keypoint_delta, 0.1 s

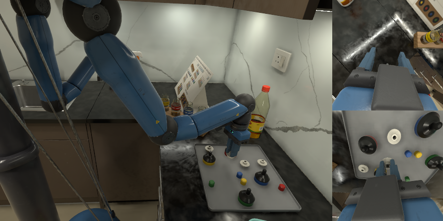R 297 542 654, 0 100 0, 38 0 -93, 17. L -230 430 1117, 44 79 43, 70 0 -72, 66. Base. Camera 616, 2 48 88, 100 -5 0

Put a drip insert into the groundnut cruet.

R487470539500501496498501505 L500500500 B500500500
